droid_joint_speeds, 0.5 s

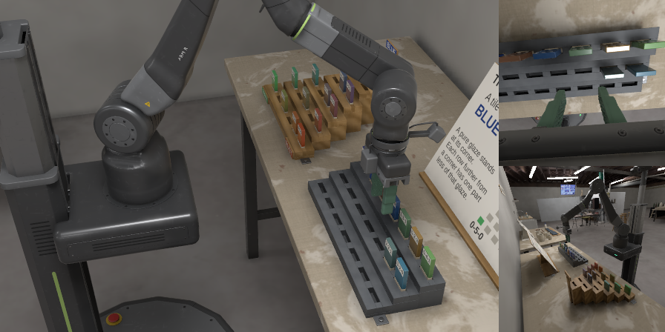R joints 24 40 80 0 60 -24, 513 -272 978, 0 1 -100, 0 -100 -1, 45. Torso joints 487. Base. Camera 88 -1206 1802, 14 79 -59, 98 -20 -3

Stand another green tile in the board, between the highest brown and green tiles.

[0.16, 0.20, -0.17, 0.00, -0.04, -0.16, 0.59, 0.000, 0.000, 0.000, 0.000]
